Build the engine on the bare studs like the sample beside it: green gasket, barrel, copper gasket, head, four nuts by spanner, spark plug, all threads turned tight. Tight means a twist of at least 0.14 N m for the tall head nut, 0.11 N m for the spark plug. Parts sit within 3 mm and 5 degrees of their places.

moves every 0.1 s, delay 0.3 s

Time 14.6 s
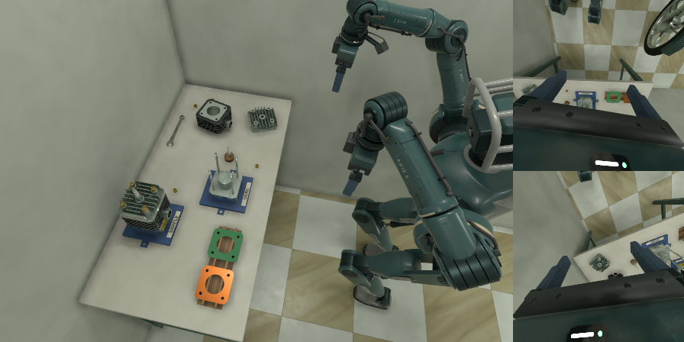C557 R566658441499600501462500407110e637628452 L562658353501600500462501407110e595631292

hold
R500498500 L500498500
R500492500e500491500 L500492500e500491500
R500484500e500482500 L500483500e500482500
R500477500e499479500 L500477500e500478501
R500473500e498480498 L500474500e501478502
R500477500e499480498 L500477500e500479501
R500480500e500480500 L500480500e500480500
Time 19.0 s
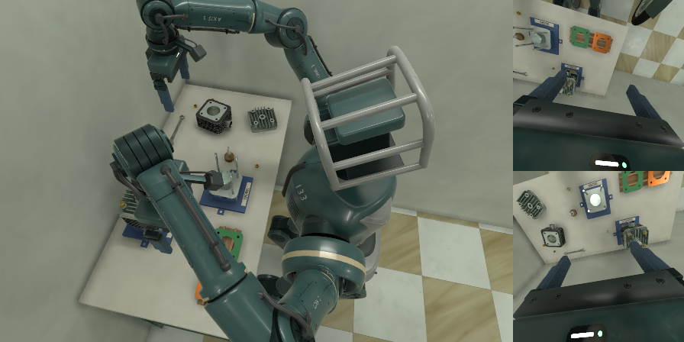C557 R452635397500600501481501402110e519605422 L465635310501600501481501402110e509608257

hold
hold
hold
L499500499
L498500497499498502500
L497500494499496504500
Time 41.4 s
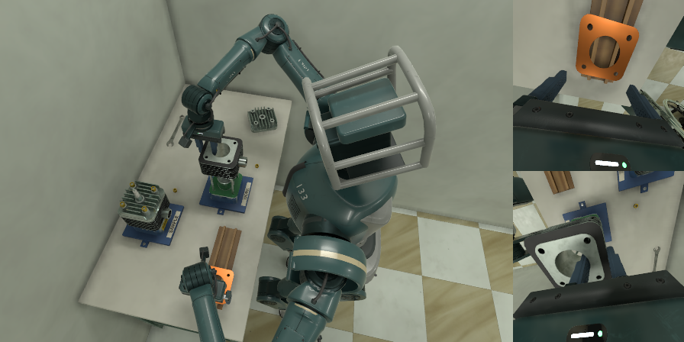C557 R465692393500600499402501519031e512629452 L469737296500600500598500480110e500670228

hold
hold
R502496499
hold
R502495499
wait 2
R501508500
R501521500
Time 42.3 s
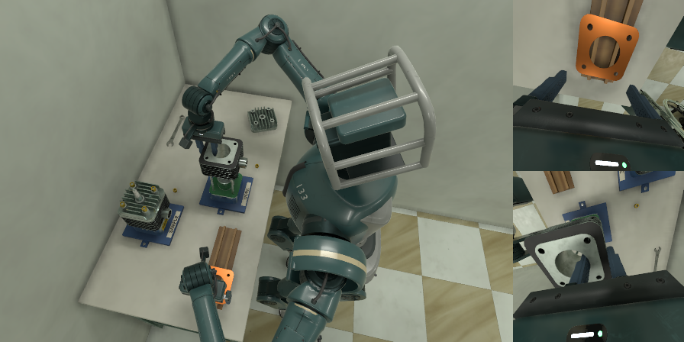C557 R465693393501600499402501519031e512629452 L469737296500600500598500480110e500670228

R501528500500500498500e494509500
R501527499e493508499
R501527499e492510499
R501527500e492511499
R501525500
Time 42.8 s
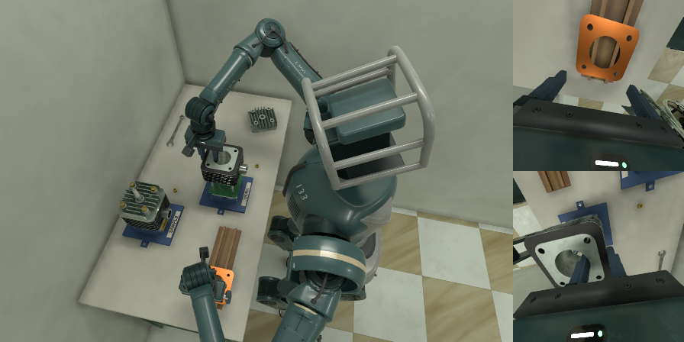C557 R465704393500600500402500519031e510632452 L469737296500600500598500480110e500670228

R501521499
R501515499
R501510500
R501503500
hold
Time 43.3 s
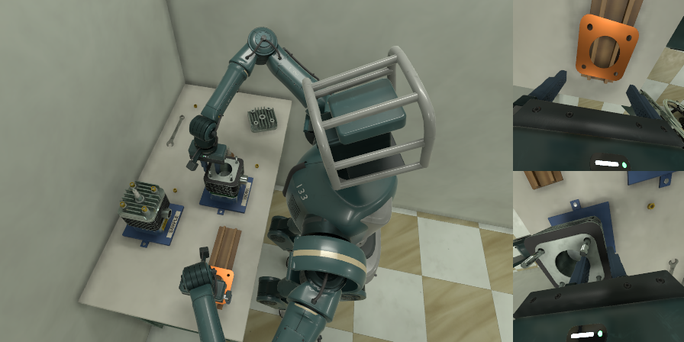C557 R465720392501600500402501519031e505638451 L469737296500600500598500480110e500670228

R501496499
hold
R501500500500500500515
hold
hold
R501501500
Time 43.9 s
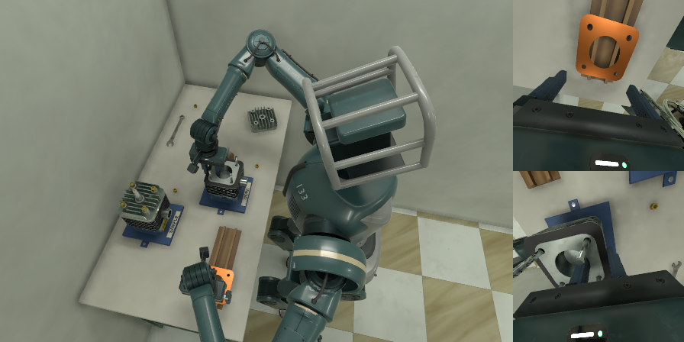C557 R465722392500600499402500519031e504640451 L469737296500600500598500480110e500670228

hold
hold
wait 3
R499501501
hold
hold
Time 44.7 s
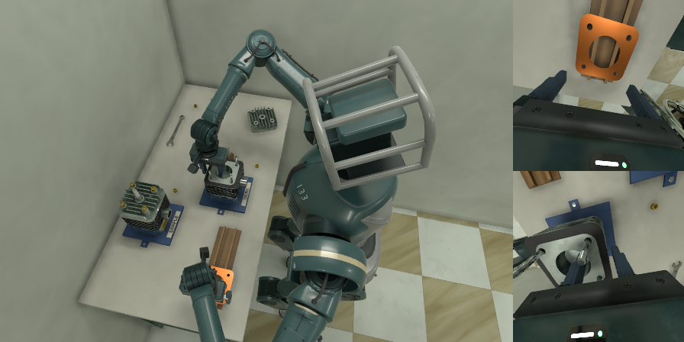C557 R466722392500600499402501519046e504640451 L469737296500600500598500480110e500670228

hold
R500486500 L503504514
R498473502500501500540 L506510527
R485473514500507500540 L506516526500501500500
R472481526500512500540 L505520518
R465494536500515500540e502503504 L502519509
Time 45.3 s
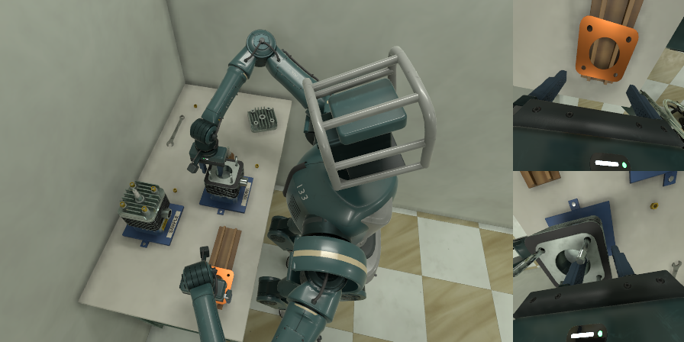C557 R465720393501600500402501519046e505639452 L470738299500600500598500480110e498670230

R466505543500516500533 L501516503
R484511552501516500500 L500509501
R507515554500516500500
R525515552501516500500
R533514549501516501500e541514537
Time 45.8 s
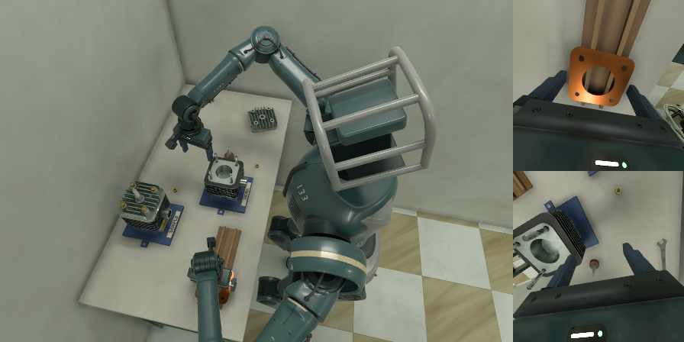C557 R451713407500600499409501541089e507639454 L472748307500600500598500479110e489674236

R537513545500516500500e545519536
R540513543500516500500e547525532
R541513542501516500500e551526528
R543513542501516499500e554529523
R544512541500516499500e557527517
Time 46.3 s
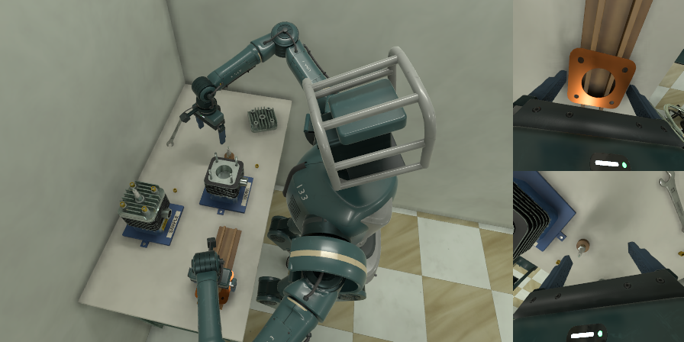C557 R463721436500600499426501567102e526647473 L472748307500600500598500479110e489674236

R544512540500516500500
R543511538500516500500
R542511536500515499500
R538510532500513499500
R534509528501512499500
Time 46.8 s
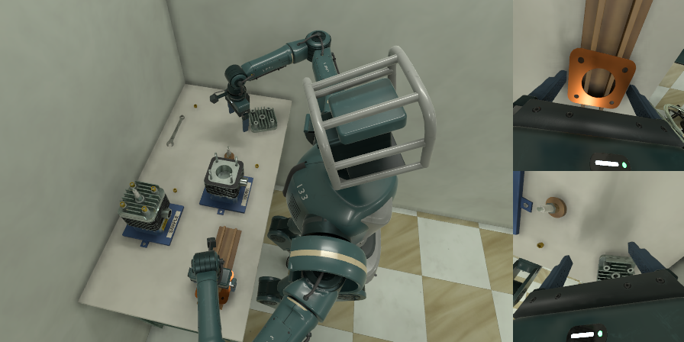C557 R487727459499600499450500587102e557662485 L472748307500600500598500479110e489674236

R530508525501511499500
R526506521500509500500e526516491
R515503512500505500500e515512494
R504501504
hold
